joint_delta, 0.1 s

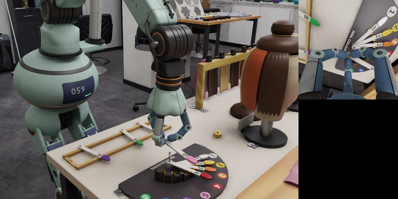R joints 12 52 68 2 55 -1, 584 -124 76, -6 2 -100, 98 -20 -6, 11, tips 0 -12 132, 13 7 133, -12 6 133. Torso joints 274. Base. Camera 995 -644 448, -62 70 -36, 75 67 1

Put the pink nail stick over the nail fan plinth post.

R497525454499515506489t500501499i494499497m507499496 B500500500
